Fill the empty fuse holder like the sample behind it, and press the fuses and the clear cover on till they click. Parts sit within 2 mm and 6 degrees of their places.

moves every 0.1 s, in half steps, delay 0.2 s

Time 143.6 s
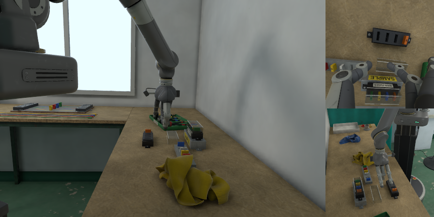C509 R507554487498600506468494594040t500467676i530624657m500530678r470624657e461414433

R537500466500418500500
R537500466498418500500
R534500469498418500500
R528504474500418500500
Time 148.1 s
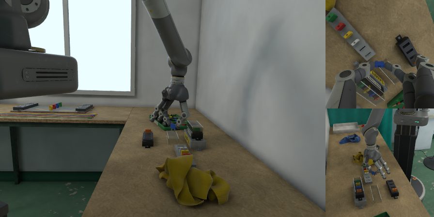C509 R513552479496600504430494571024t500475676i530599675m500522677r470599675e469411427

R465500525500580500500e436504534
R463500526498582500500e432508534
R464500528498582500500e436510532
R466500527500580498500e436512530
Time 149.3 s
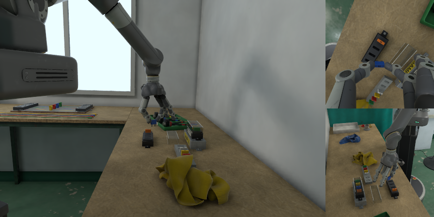C509 R490552497505600502590495543024t500475676i530599675m500522677r470599675e427422445

R478526517500540500500
R482536515500520500500e480540515
R489538510
R496528503
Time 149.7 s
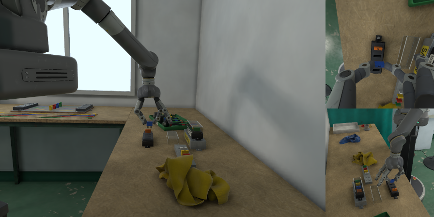C509 R485558500505600500599495510024t500475676i530599675m500522677r470599675e420431449

R500512498
R500502500500502500500
hold
R500500500
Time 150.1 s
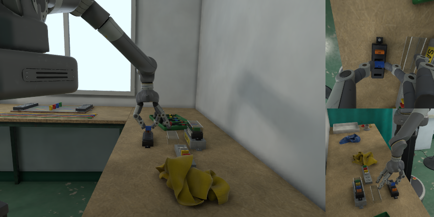C509 R485561501505600500599495509024t500475676i530599675m500522677r470599675e420434450

hold
hold
hold
R500502498t500516494i500503498m500477491r500503498
R500508498500500502500t500527488m500460480r500504497
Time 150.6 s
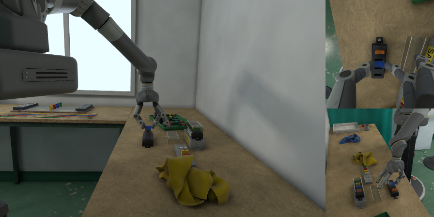C509 R485561501505600500599495509024t500475676i530599675m500522677r470599675e420434450

R500522498t500535482i500502499m500450469r500502498
R500534500500500500500i500498500r500498501
R498532500499500496500t500535482i500497501m500450469r500495503
R498522498501500494500t500534483i500497501r500494503
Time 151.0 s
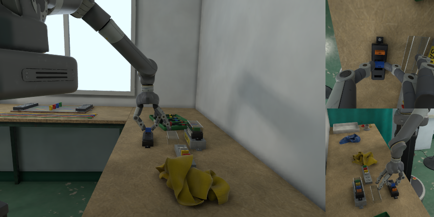C509 R485566501504600500600496509021t500476675i530601674m500521677r470601673e421436451

R498524498i500496502r500496501
R498530498500500498500
R500528498i500496502r500499500
hold
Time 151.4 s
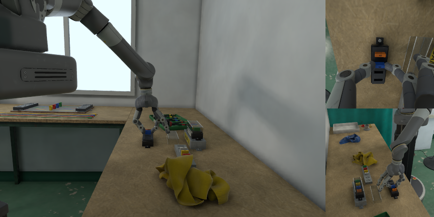C509 R484568501508600501599492508021t500477674i530597675m500522677r470595676e420438451

hold
R500512498t500517493i500500499m500471488
R500504498t500501500i500501500m500499500
R500502498t500499500m500501500
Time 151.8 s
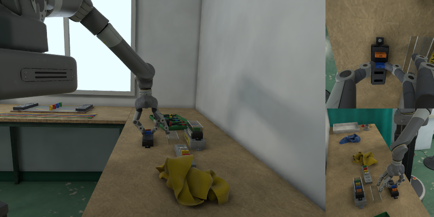C509 R484568501508600501599492508021t500477674i530594676m500522677r470595676e420438451

Rt500498500i500501500m500502500
Rt500497500m500502500
Rt500494500i500508496m500505500r500509496
Rt500492501i500517490m500506500r500519490
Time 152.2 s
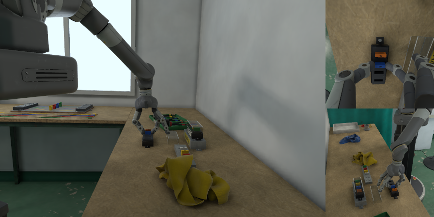C509 R484569501508600500599492509027t500475674i530596676m500525678r470595676e419438451

Rt500491501i500518489m500504500r500520488
R500490500t500494501i500516489r500516489
R500470500t500499501i500514490r500512490
R503450495500496500500i500510492r500509493
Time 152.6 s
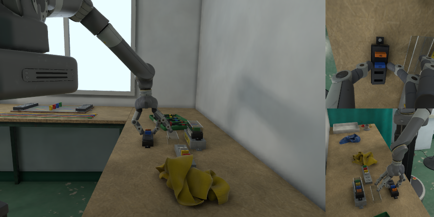C509 R484568500508600500599492509040t500466675i530614665m500530678r470615665e419437451

R512438484500490500500i500506495r500506495
R521444475500472500500
R526466468498444500500r500501499
R529488461498424502500i500501499e554454480
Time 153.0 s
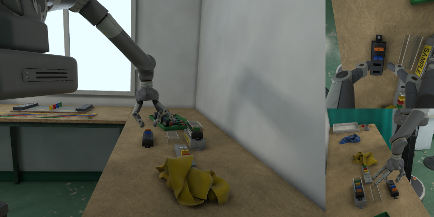C509 R487556497508600502598492520040t500467676i530624658m500530678r470624658e420427447

R534498457498418502500e565456476
R537500452498418500500
R541498448498418500500
R541500448498416502500
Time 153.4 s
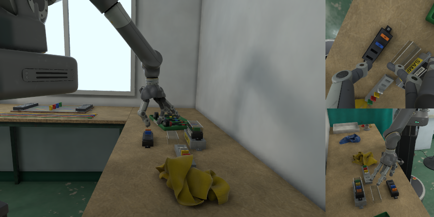C509 R494554488505600505569493572039t500467676i530624657m500530678r470624657e434416442

R539500450498416502500
R539500450500418500500
R539500450500418500500
R539500450498418502500e569486460
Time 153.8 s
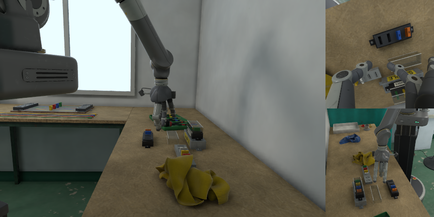C509 R503555477501600506511494599039t500467676i530625657m500530678r470624657e453409433

R539500450498418502500e563490460
R539500450500418500500
R539500450500418500500
R539500450500418500500
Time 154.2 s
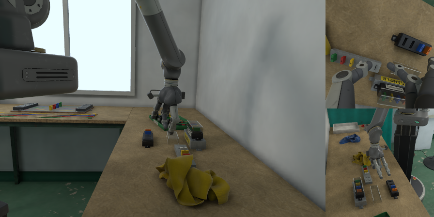C509 R511554466497600505449494586039t500467676i530625657m500530678r470624657e468406423

R539500452500418500500
R537500452500418500500
R534502457500418500500
R531508461500424500500e536510470
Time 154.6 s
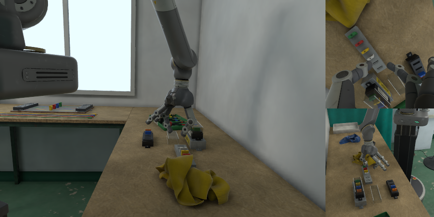C509 R520554454495600503408494538039t500467676i530625657m500530678r470624657e481406413

R527522466500440500500
R521532475500462500500
R512536484500484500500
R505532491
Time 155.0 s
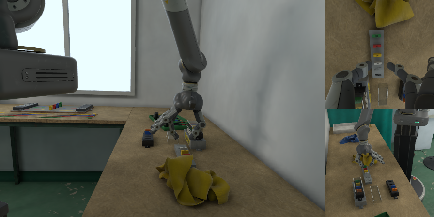C509 R526559447494600500400494492039t500467676i530625657m500530678r470624657e489409407

hold
hold
R500500500
hold
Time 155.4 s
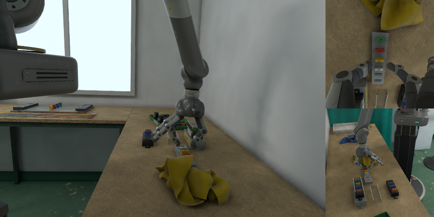C509 R527563446494600500401494491039t500467676i530625657m500530678r470624657e491412408

R500508500
R498520500498500498500
R498532498
R498534500
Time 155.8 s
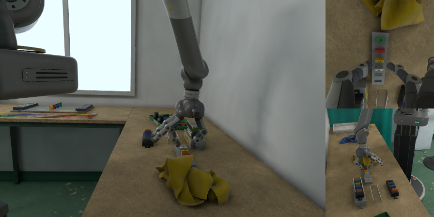C509 R527565446494600499401494491039t500467676i530625657m500530678r470624657e491414409

R500526498
hold
R500502500
hold
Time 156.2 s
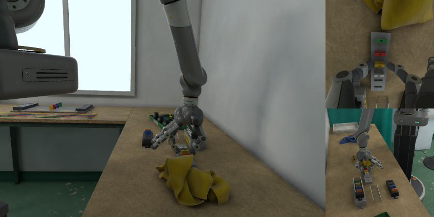C509 R526571446495600499401495491039t500467676i530625657m500530678r470624657e492417411

Rt500507500m500493500
Rt500512500m500489500
Rm500489500
Rt500501500m500499500
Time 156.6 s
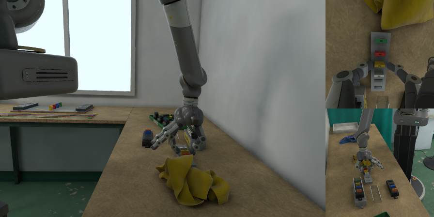C509 R526571446495600499401495491030t500472676i530625657m500525678r470624657e492417411

Rt500502499i500497503m500495498r500497503
Rt500505498i500493506m500490496r500493506
Rt500506497m500489496r500493506
Rt500508497i500492506m500489496r500492506
Ri500492506m500489497r500492506
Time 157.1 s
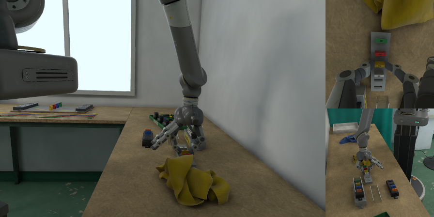C509 R526571446495600499401495491025t500474676i530620661m500523677r470620661e492417411

Ri500492506r500492506
Ri500492505r500492505
R500492500i500492505r500492505
R500476500i500492505r500492505
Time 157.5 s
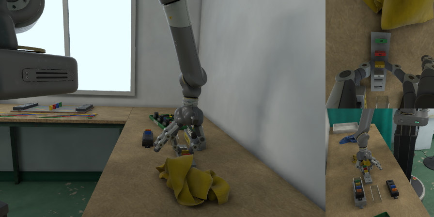C509 R526571446495600499401495491024t500475675i530611668m500522678r470611668e492417411

R498456500i500492505r500492505
R494436503
R492432511500510500500
R481444521500532502500
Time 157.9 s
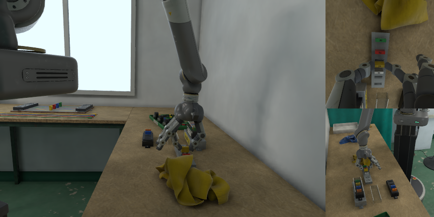C509 R526563446495600499401495491024t500475675i530602673m500522678r470602674e489411408

R474464528498554502500
R472480532498570500500e455486535
R469492537500578500500e452492541
R463498540500582500500e454498541
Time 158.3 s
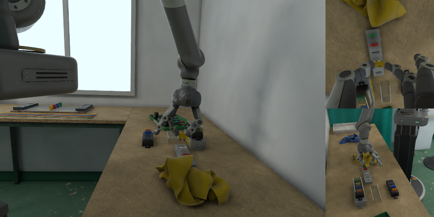C509 R522553451494600501402494521024t500475675i530600675m500522678r470600675e481404411

R463502540500582500500
R464502542500582498500
R462500544500582498500
R460500544500582500500
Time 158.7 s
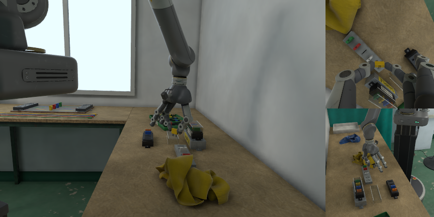C509 R514552460496600504434495575024t500475675i530600675m500522678r470599675e470404420

R462500542500582500500
R464500542500582500500
R462500544500582500500e427516543
R462500542500582500500e422520544
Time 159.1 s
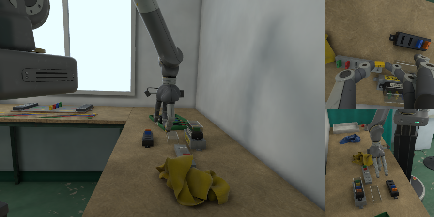C509 R506552469500600505493495600024t500475675i530600675m500522678r470599675e456406429

R462500542500582500500
R462500542500580498500
R464500544500582498500
R462502542500582500500
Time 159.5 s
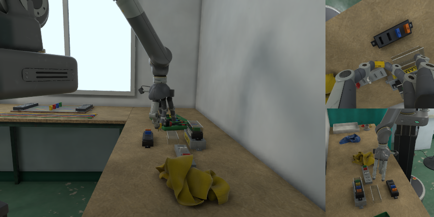C509 R497552479503600504554495584024t500475675i530600675m500522678r470599675e439411438

R467504537502582500500
R476506528502580500500
R481514523500566500500
R481526523500538500500
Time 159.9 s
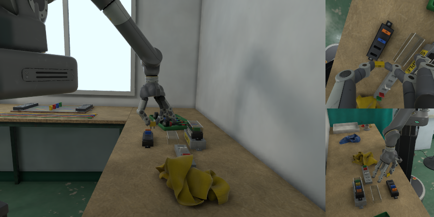C509 R490553488505600502593495536024t500475675i530600675m500522678r470599675e424419444

R483536521500516500500
R490538512e492534513
R497530505502502500500
R498514502
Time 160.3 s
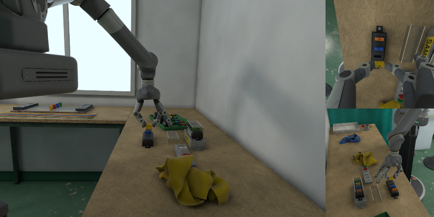C509 R486559492505600500599495510024t500475675i530600675m500522678r470599675e420428448

hold
hold
hold
hold
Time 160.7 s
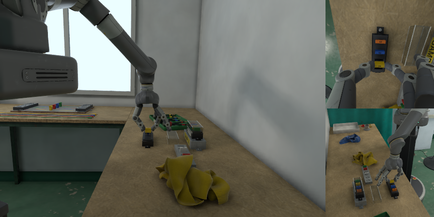C509 R485562493505600501599495509024t500475675i530600675m500522678r470599675e420429448

R502502498t500511497i500501499m500484494r500501499
R500506498t500522492i500503498m500468485r500503498
R500520498500502498500t500533484i500502498m500452471r500502498
R500532500t500535482i500498500m500449468r500499500
R498530500499500496500i500496502r500496502
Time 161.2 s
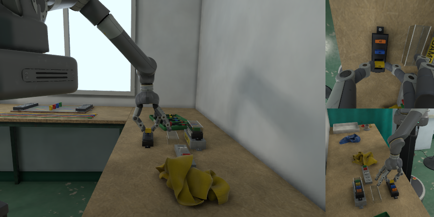C509 R485563492505600501599494509022t500476675i530601674m500522677r470601674e420430449

R500524498501500494500i500495502m500449468r500495502
R500524498t500533483i500496502r500496502
R502530498t500533484m500449469r500497501
R502524500
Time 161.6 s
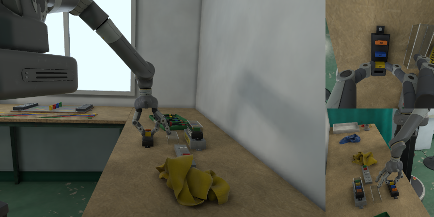C509 R485568492509600501599491508021t500478674i530597675m500522677r470597675e419433450

hold
hold
R502514498t500517493m500471488
R502506498t500499500m500499500
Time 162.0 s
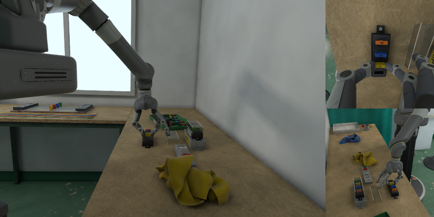C509 R485568492508600501599492508021t500478674i530595676m500522677r470595676e420433450

R502504498t500499500m500501500
Rt500498500m500502500
Rt500497500m500503500
Rt500494501i500508496m500505500r500509496
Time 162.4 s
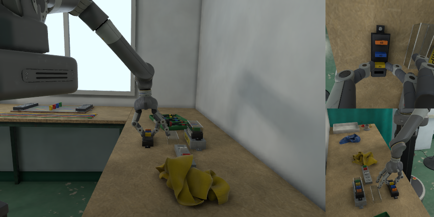C509 R485568492509600501599491508026t500475674i530595676m500525677r470595676e419433450

Rt500492501i500516491m500505500r500516491
R500498500t500491502i500517490r500517490
R500480500t500492502i500516490r500516489
R502458498500498500500t500496501i500513491r500512492
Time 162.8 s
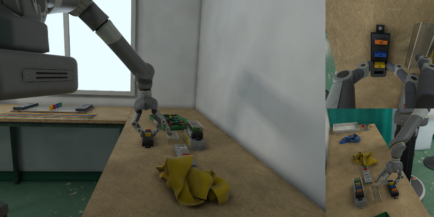C509 R485569492509600501599491508037t500469675i530608669m500530677r470608669e419433450

R508440487500492500500t500500501i500510492r500509493
R516436473500480500500t500502500i500507494m500500501r500507495
R525456464498454500500i500505496r500505496
R528482459496428501500e555450476
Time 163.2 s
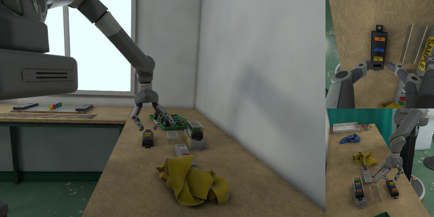C509 R487557489509600502598491516041t500466676i530622659m500530678r470621660e420423446

R535496452496418503500r500501499e573454473
R538498444498416502500r500501499e586454467
R542498439498418502500
R540500440498418502500
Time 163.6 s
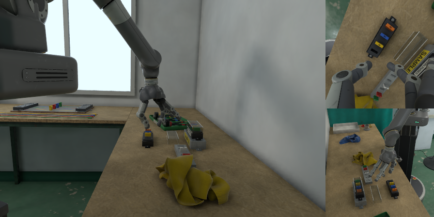C509 R494555479506600505572492569040t500467676i530625657m500530678r470624657e435412439

R540500442498416502500
R540498442498418502500
R540498442498418500500
R540500442498418500500
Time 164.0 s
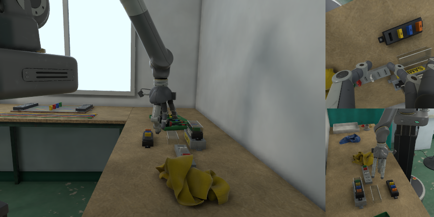C509 R503554466501600506516494598040t500467676i530625657m500530678r470625657e455405429

R540500442498418502500
R542500441500418502500e563494450
R542500441500418500500
R538500442500418500500
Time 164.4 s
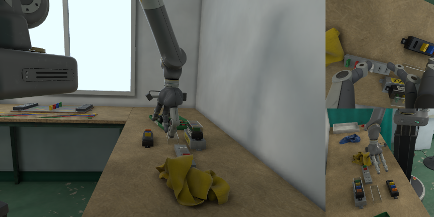C509 R512554453497600505454494588040t500467676i530625657m500530678r470625657e471402417

R538500444500418500500
R540500444500418500500
R537502446498418500500
R531506451498420500500
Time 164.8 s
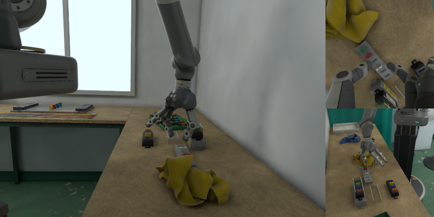C509 R521554440495600503410494543040t500467676i530625657m500530678r470625657e483402405

R526516460500436500500
R523528466500456500500
R515534478500476500500e532526485
R505536491e525526494
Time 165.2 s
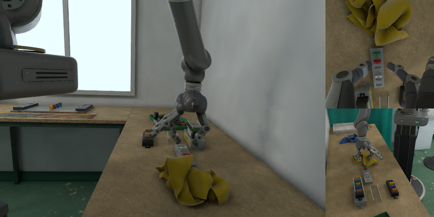C509 R527558430494600499400494494040t500467676i530625657m500530678r470625657e491405398

R502522498
hold
hold
hold
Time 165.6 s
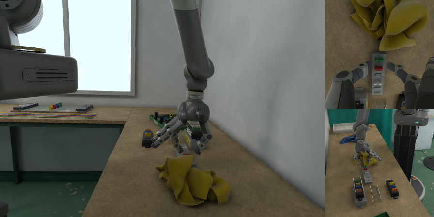C509 R528563429494600499401494491040t500467676i530625657m500530678r470625657e495408397

R500516500
R500532500
R500536500
R500530500
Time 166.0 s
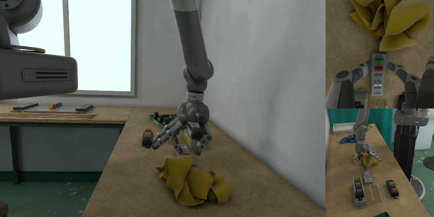C509 R528566429494600499401494491040t500467676i530625657m500530678r470625657e496411398

R498518500
hold
hold
Rt500505500m500495500
